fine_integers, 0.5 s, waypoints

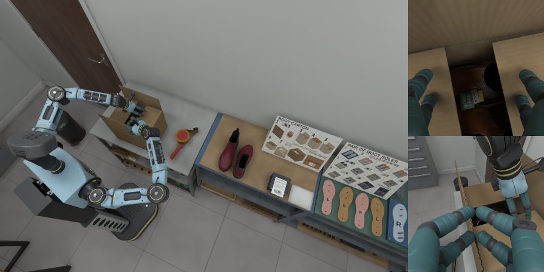R 456 -31 392, 1 86 -50, 100 -1 0, 0, tips 19 -9 130, 19 7 129, -19 8 129, -19 -8 129. L 592 124 252, 42 3 -91, 6 -100 0, 107, tips 19 62 131, 19 -62 131, -19 -62 131, -19 62 131. Base. Camera 216 -748 1482, 36 27 -89, 60 -80 0
45590,-3095,39216,-15915,-15824,-9184,27,1872,-906,12980,1857,741,12869,-1857,821,12900,-1857,-843,12923,59240,12433,25240,-30522,-921,-6736,10743,1899,6162,13097,1857,-6201,13103,-1857,-6210,13075,-1857,6242,13079,0,0,0

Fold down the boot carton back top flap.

47521,-2546,37467,-15873,-15730,-9182,0,1871,342,12329,1857,-1006,11870,-1857,-946,11895,-1857,895,11885,59255,12438,25070,-30527,-920,-6744,10732,1896,6157,13102,1857,-6168,13117,-1857,-6259,13079,-1857,6242,13179,-6,-7,-1
